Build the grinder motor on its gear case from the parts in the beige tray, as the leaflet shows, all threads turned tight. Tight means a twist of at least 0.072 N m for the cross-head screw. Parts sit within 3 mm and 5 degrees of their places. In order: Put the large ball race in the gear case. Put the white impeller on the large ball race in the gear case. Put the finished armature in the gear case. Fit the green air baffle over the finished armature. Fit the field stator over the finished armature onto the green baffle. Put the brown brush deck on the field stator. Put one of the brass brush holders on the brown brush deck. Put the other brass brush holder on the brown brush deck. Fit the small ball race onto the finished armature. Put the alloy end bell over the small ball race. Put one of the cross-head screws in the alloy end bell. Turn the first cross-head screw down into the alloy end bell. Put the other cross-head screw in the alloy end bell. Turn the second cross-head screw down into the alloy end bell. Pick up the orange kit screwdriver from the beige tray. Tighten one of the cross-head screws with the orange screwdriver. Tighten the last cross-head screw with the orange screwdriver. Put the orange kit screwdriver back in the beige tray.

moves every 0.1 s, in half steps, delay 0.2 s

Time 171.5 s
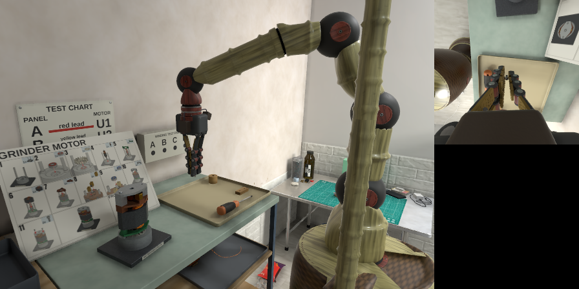C512 R478566457500600501413500548008e576469436

R420454405496442502500
R422456408496450502500
R430466420498460501500
R444482436498470501500
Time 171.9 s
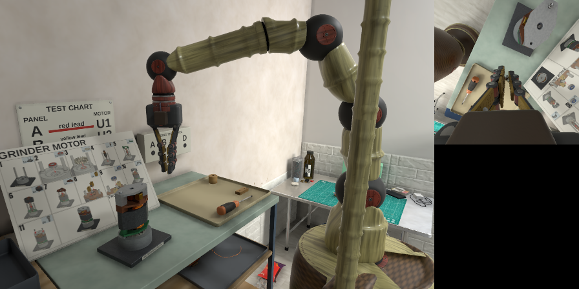C512 R463557440500600501400500510008e564472432

R468508460498484501500
R488524484
R501520497
R503504501499500503500
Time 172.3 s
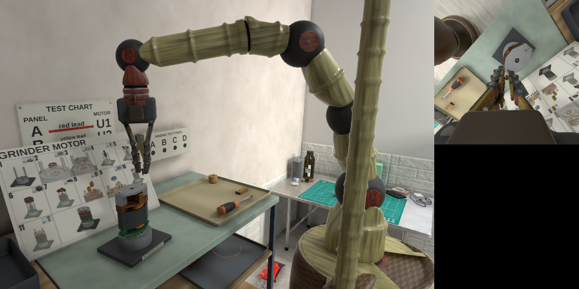C512 R448553424501600500401501483008e552476428

hold
R502498499
hold
hold
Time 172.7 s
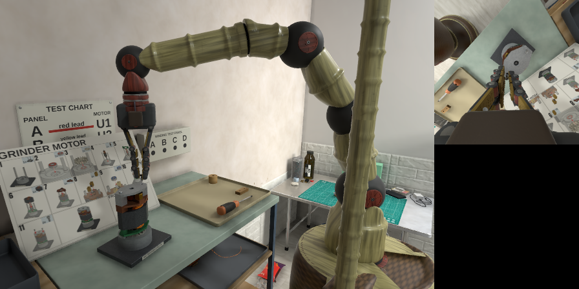C512 R448556423499600500401499483008e552476428

hold
hold
hold
R504500498
R504504498
